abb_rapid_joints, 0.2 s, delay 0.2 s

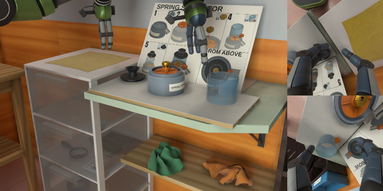R joints -19 56 23 -31 -104 -40, 708 -80 145, 14 -5 -99, 49 87 2, 108, tips 0 -63 146, 12 62 146, -12 62 147. L joints -2 15 93 -39 -96 -111, 573 273 137, 0 0 -100, 26 97 0, 32, tips 0 25 145, 12 -24 147, -12 -24 146. Torso joints 752. Camera 88 -741 354, 50 79 -35, 84 -54 -2
T_ROB_R: MoveAbsJ [-18.8,56.3,23.5,-31.1,-104.2,-40.0], vmax, fine, tool0;
T_ROB_R: g_MoveTo 107.8;
T_ROB_R: Set_thumb [0.0,-62.9,145.8];
T_ROB_R: Set_index [11.5,61.8,146.5];
T_ROB_R: Set_middle [-11.5,62.0,146.8];
T_ROB_L: MoveAbsJ [-2.0,15.0,93.0,-38.8,-95.5,-111.3], vmax, fine, tool0;
T_ROB_L: g_MoveTo 32.4;
T_ROB_L: Set_thumb [0.0,25.3,145.2];
T_ROB_L: Set_index [11.5,-23.9,146.6];
T_ROB_L: Set_middle [-11.5,-24.4,146.4];
Set_torso [752.2];

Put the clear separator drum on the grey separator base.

T_ROB_R: MoveAbsJ [-17.1,48.9,37.5,-43.1,-90.1,-81.6], vmax, fine, tool0;
T_ROB_R: g_MoveTo 107.9;
T_ROB_R: Set_thumb [0.0,-62.4,145.3];
T_ROB_R: Set_index [11.5,62.2,146.4];
T_ROB_R: Set_middle [-11.5,61.4,146.4];
T_ROB_L: g_MoveTo 32.8;
T_ROB_L: Set_thumb [0.0,25.5,145.6];
T_ROB_L: Set_index [11.5,-24.2,146.9];
T_ROB_L: Set_middle [-11.5,-24.8,146.7];
